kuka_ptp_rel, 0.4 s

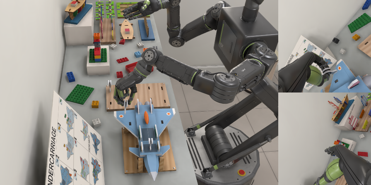R joints 37 27 5 135 31 -91 124, 507 -232 344, 73 68 2, 63 -66 -40, 96, tips 15 -12 123, 21 106 124, 4 106 125, -13 107 122, -28 104 102. L joints 101 41 -95 89 -119 74 -137, 615 240 181, 5 27 -96, -100 8 -3, 11, tips 15 -32 124, 24 -58 125, 6 -58 125, -10 -42 56, -22 -42 51. Torso joints 329. Base. Camera 743 1230 1081, -14 -75 -65, -99 17 2

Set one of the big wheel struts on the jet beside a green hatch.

L: PTP_REL {A1 -0.90, A2 4.98, A3 -0.35, A4 1.80, A5 0.24, A6 -1.63, A7 -2.95}
L: GRIP(0.0)
